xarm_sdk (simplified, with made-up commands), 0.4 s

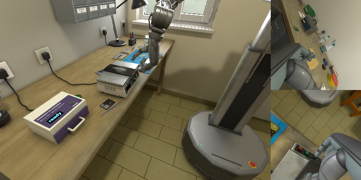R 328 -652 134, 13 -76 -64, 0 64 -77, 34, tips 18 20 148, 18 91 149, 7 52 88, -11 48 78, -26 47 71. L 630 332 224, 82 -57 -3, -54 -80 27, 114, tips 18 13 147, 25 -124 148, 5 -124 149, -15 -125 145, -33 -123 122. Camera 920 -393 456, -73 -33 -60, -43 90 2
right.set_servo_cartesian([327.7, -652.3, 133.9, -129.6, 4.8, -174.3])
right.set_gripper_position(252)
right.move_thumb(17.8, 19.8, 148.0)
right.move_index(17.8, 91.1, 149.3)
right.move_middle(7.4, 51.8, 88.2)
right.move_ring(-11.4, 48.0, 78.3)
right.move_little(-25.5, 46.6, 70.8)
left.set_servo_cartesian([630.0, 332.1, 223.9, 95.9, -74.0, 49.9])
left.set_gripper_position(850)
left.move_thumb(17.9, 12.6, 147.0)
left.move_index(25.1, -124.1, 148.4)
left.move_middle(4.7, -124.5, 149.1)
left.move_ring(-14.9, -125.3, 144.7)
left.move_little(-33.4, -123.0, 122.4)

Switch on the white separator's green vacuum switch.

right.set_servo_cartesian([317.9, -653.2, 123.3, -129.6, 2.6, -177.4])
right.set_gripper_position(89)
right.move_thumb(17.7, 35.3, 148.0)
right.move_index(17.9, 76.3, 149.4)
right.move_middle(7.4, 51.8, 88.3)
right.move_ring(-11.5, 48.0, 78.3)
right.move_little(-25.3, 46.6, 70.9)
left.set_servo_cartesian([630.0, 332.1, 223.8, 95.6, -74.0, 50.1])
